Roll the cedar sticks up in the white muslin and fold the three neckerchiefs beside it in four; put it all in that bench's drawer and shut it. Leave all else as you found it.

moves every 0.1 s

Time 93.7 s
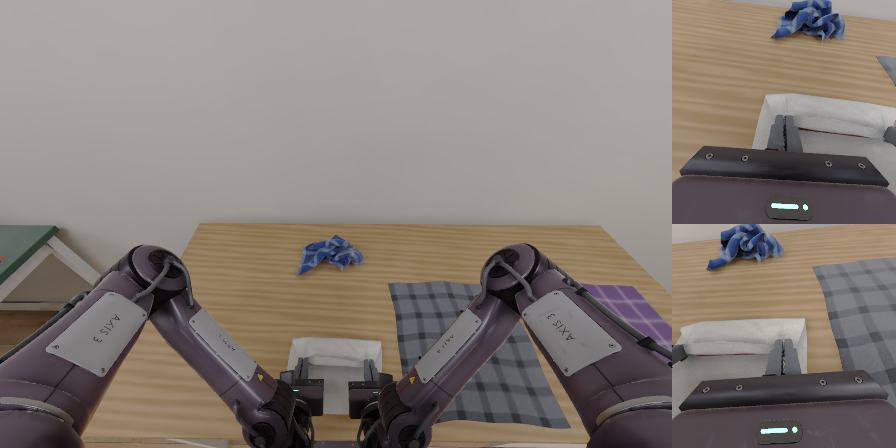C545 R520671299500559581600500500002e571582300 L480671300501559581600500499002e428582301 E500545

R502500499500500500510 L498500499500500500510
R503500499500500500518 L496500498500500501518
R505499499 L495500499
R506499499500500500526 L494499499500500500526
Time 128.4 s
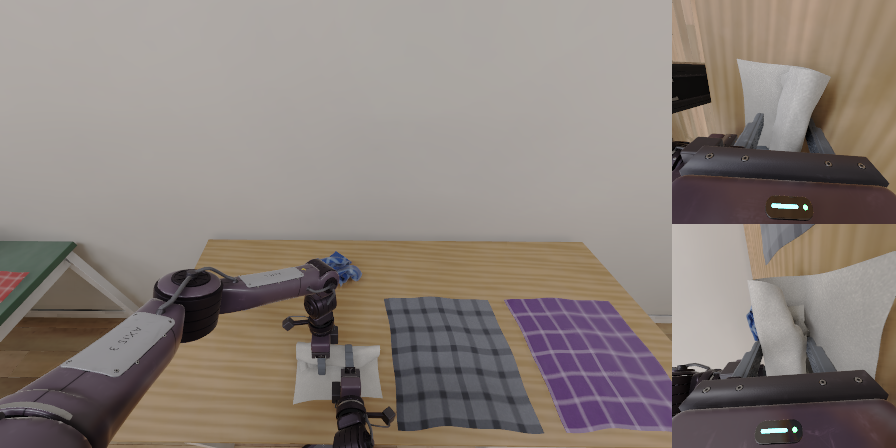C545 R509692310501538593500593462061e568627229 L491699307500593463500537593057e441593297 E500545

hold
L500499499500500500497
hold
L500499499500500500497
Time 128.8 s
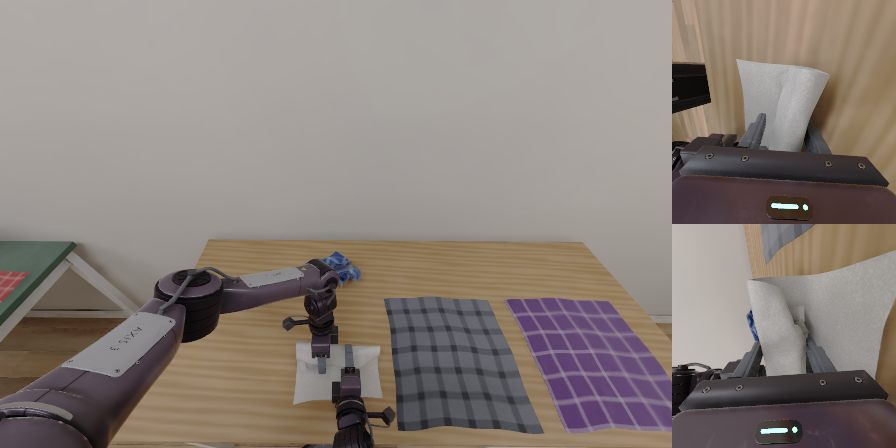C545 R509692310501538593500593462060e568627229 L491699307500593462500538593051e442593297 E500545

hold
L499499499500500500497
hold
L500499499500500500497
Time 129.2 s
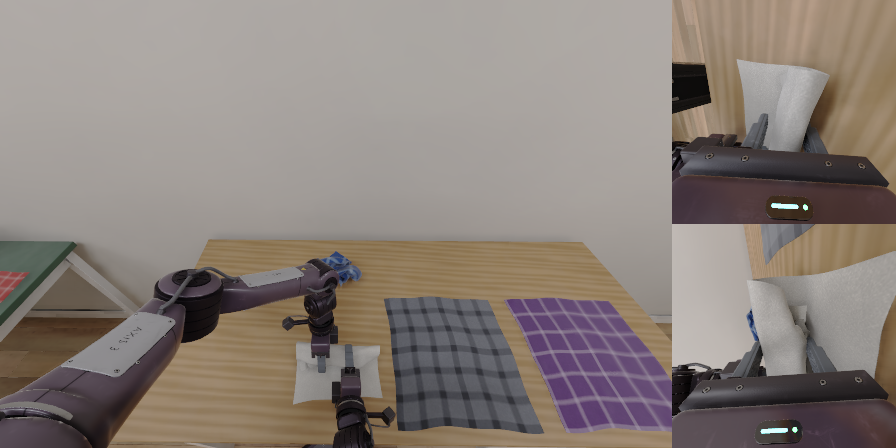C545 R509692310501538593500593462061e568627229 L491699307500593462500538593045e442592297 E500545

hold
L500500498500500500497
hold
hold
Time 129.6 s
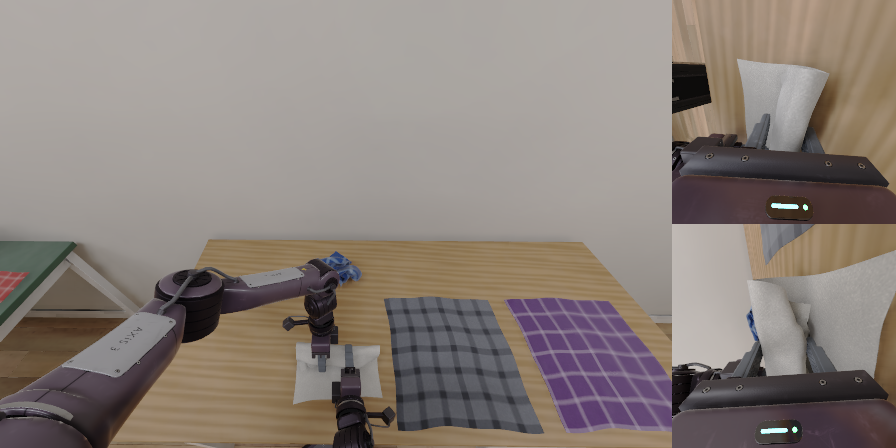C545 R509692310501538593500593462061e568627229 L491699306500593462501538593039e442593297 E500545

L499499499501500500497
hold
L500499499500500500497
hold
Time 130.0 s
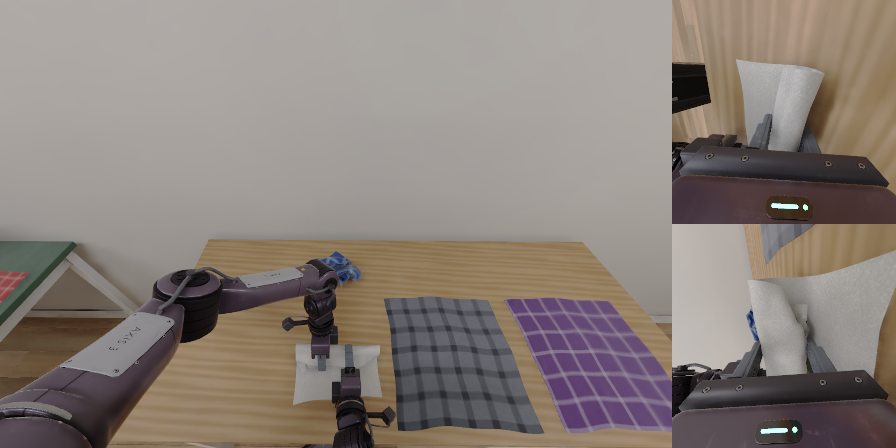C545 R509692310501538593500593462061e568627229 L491699307500593463500537593033e441593297 E500545

L500499499500500500497
L500499499
L500499499500500500497
hold
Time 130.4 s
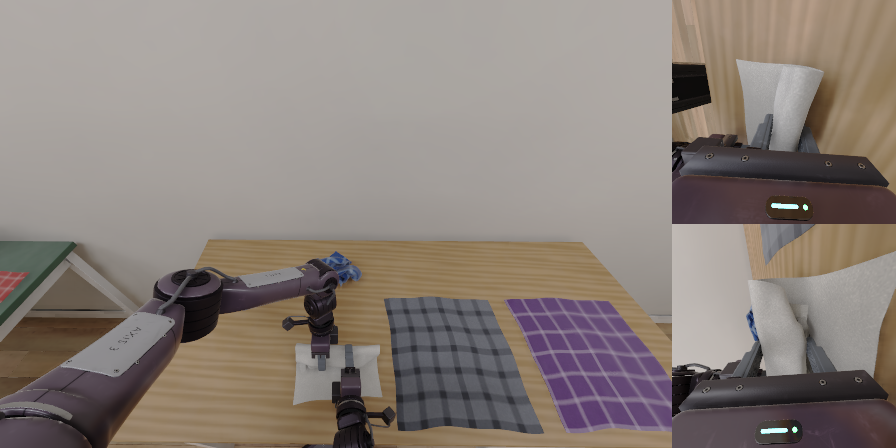C545 R509693310501538593500593462061e568627229 L491699307500593462501538593031e441593297 E500545

L500500499500500500497
hold
L500500499500500500497
hold
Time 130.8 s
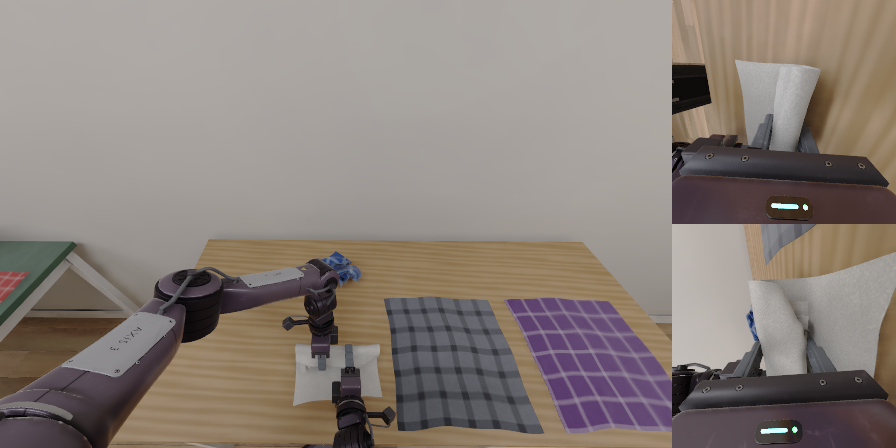C545 R509693310501538593500593462061e568627229 L491699307500593462501538593030e442593297 E500545

L500499499
hold
hold
hold
hold
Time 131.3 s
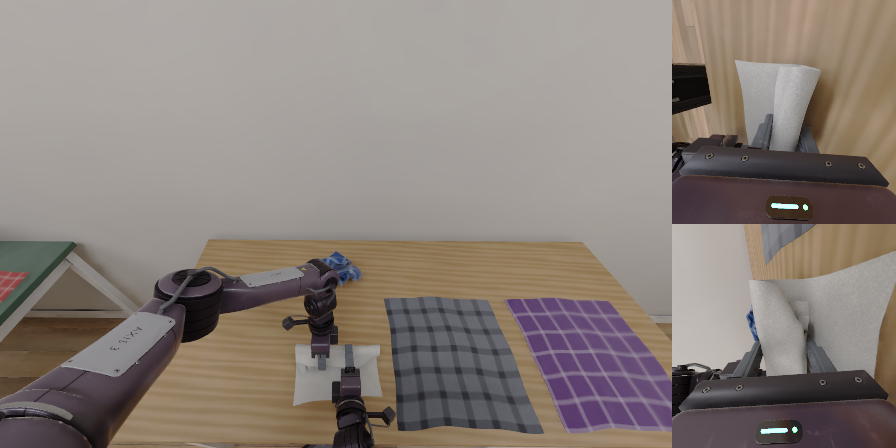C545 R509692310501538593500593462061e568627229 L491699307500593462501538593030e442592297 E500545

hold
hold
hold
hold
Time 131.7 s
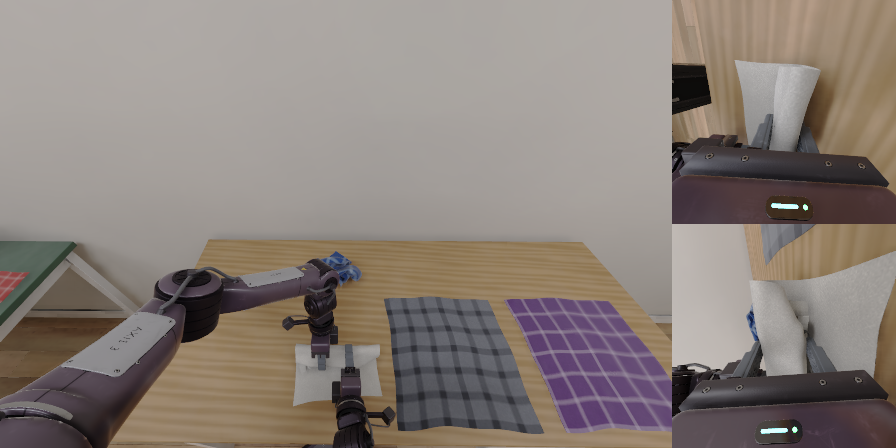C545 R509693310501538593500593462061e568627229 L491699307500593462501538593030e442592297 E500545

hold
hold
hold
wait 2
R499499499500500500510
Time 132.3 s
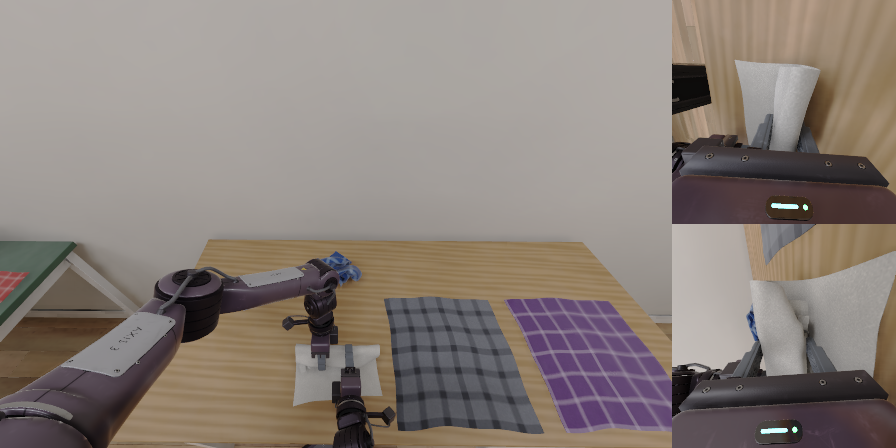C545 R509693310501538593500593462061e568627229 L491699307500593462501538593030e442592297 E500545

R499499499500500500503
R500499499501500501507
hold
R500498499500500500511
R500498499
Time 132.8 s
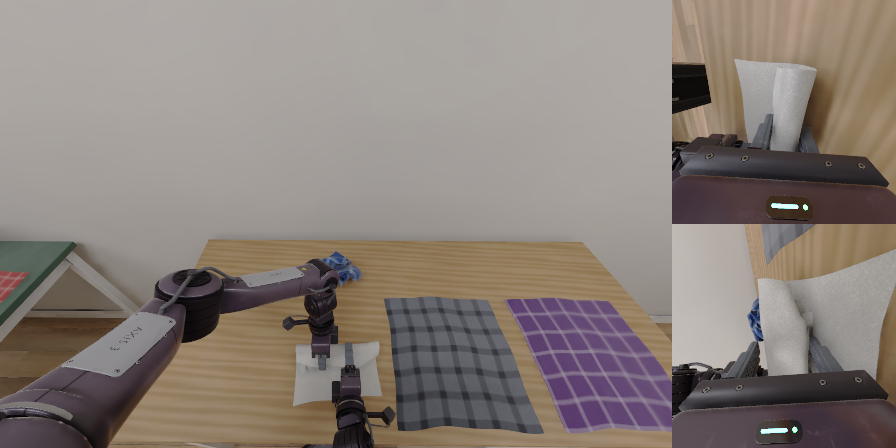C545 R509692310501537593500593463072e568627229 L491699307500593462501538593030e442593297 E500545

R500499500500500500504 L499498499
R501498500
R501498500 L500498499
R500498500 L500498499
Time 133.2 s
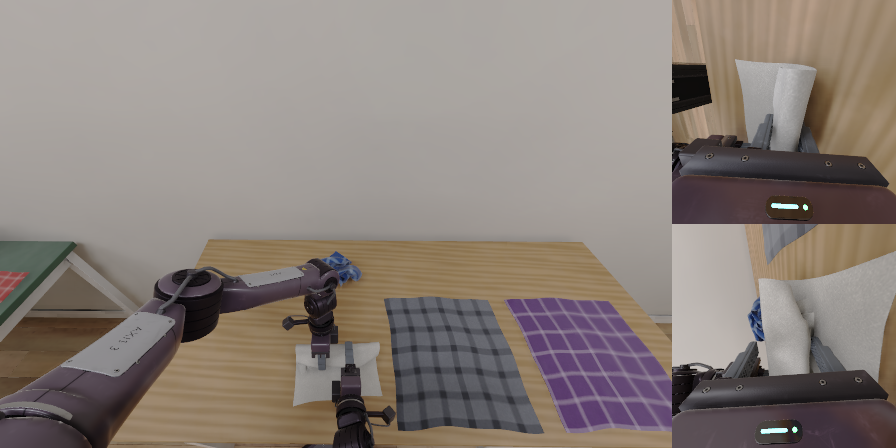C545 R509691311501538593500593462076e568627229 L491698307500593462501538593030e442592297 E500545

R500498500
R500498500
hold
hold
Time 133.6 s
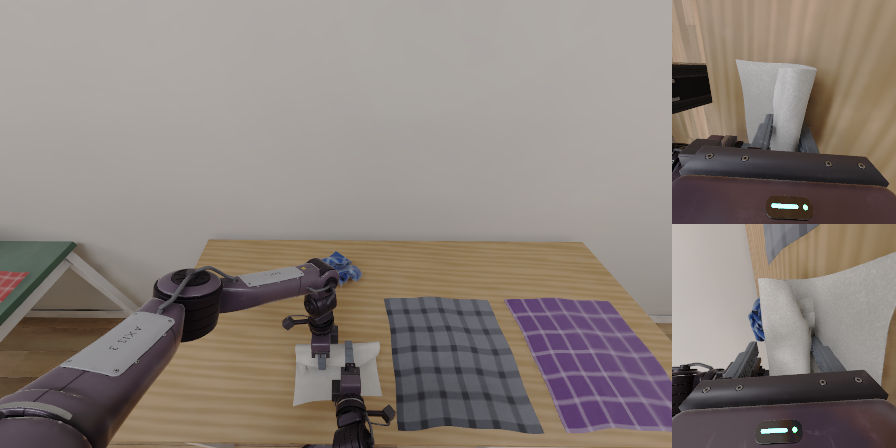C545 R509691311501538593500593462076e568627229 L491698307500593462501538593030e441592297 E500545

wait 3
R499499499
hold
hold
R500498495
R500496490
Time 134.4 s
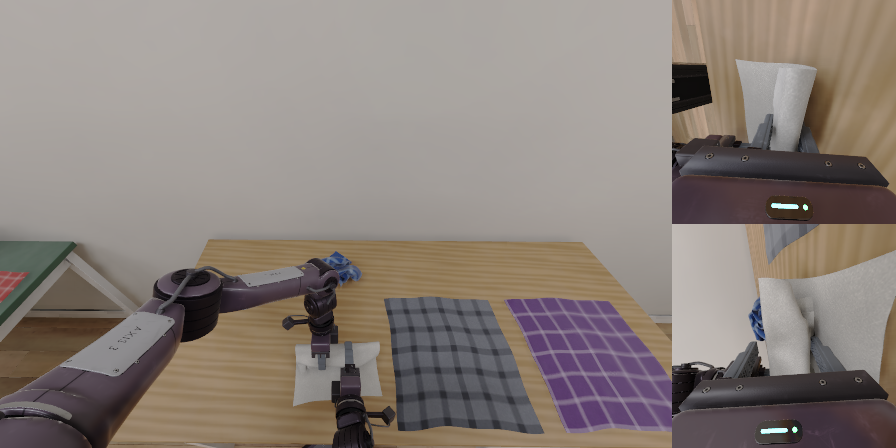C545 R509690309501538593499593462076e568627229 L491698307500593462501538593030e441592297 E500545

R500494485
R500492481e503498487
R500492480e502498482
R500492481e502498484
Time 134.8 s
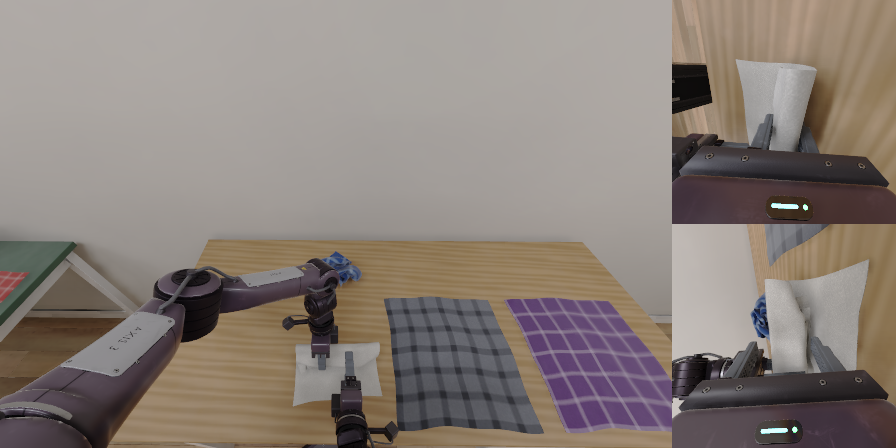C545 R509687302501538593499593462076e570626223 L491698307500593462501538593030e441592298 E500545

R500493485e501498488
R499495489e500498490
R500498494
R500499498 L500499499
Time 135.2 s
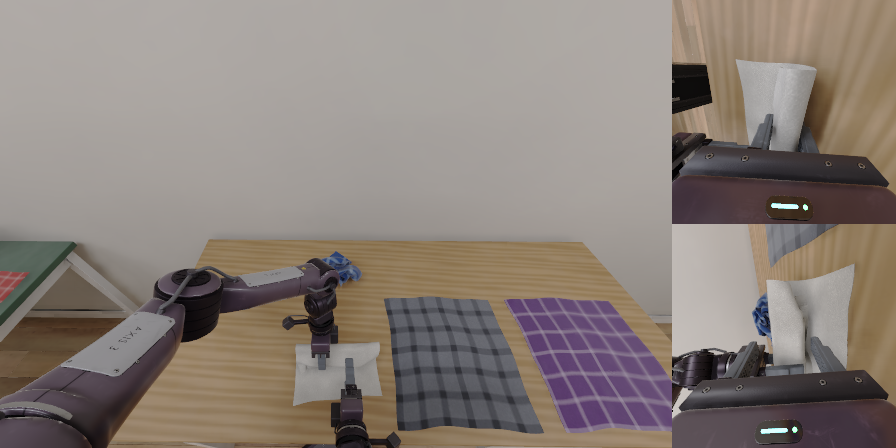C545 R509686298501538593500593462076e570625219 L491698307500593462501538593030e442592298 E500545

hold
hold
R503498498498500500500 L500499499502500500500
R507496497495500500503 L500500500504500500500
R512493497492500500500 L499501500506500500500
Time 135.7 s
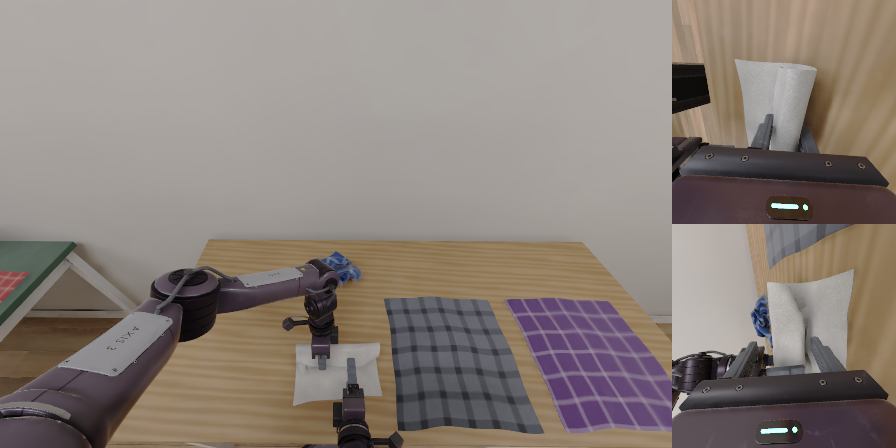C545 R510685298501541591499591459076e573624218 L491698307500594465501535594030e440592298 E500545

R515491497490500500504 L499502500507500500500
R516491497489500500500 L500502501507500500500
R515491498489500500500 L500501501508500500500
R513492499490500500500 L500501501509500500500
